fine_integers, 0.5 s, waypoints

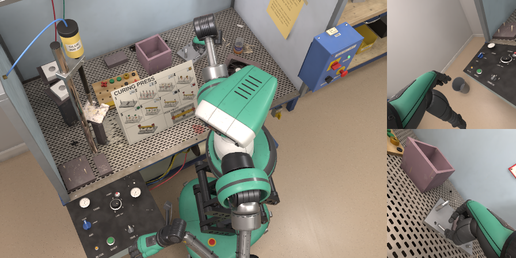R 26 -748 88, -4 -10 -99, 63 -78 6, 7, tips 15 31 125, 16 62 125, 6 44 74, -10 40 66, -21 39 60. L 410 314 255, 0 0 -100, -100 0 0, 96, tips 15 12 123, 21 -106 124, 4 -106 125, -13 -107 122, -28 -104 102. Base. Camera 366 724 1758, -12 -50 -86, -99 17 4
2556,-74821,8848,28793,10132,-1043,727,1484,3065,12462,1553,6216,12524,591,4366,7436,-984,3998,6580,-2144,3926,5968,40974,31399,25455,-22212,22212,5,9600,1502,1199,12308,2111,-10567,12423,401,-10621,12530,-1256,-10690,12154,-2816,-10437,10222,0,0,0

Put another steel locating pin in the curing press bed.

2321,-76360,3639,28404,8581,-4282,756,1484,3099,12466,1539,6226,12538,584,4349,7426,-990,3984,6610,-2107,3935,5922,40979,31418,25438,-22214,22211,1,9600,1502,1199,12308,2111,-10567,12423,401,-10621,12530,-1256,-10690,12154,-2817,-10437,10222,-2,0,0
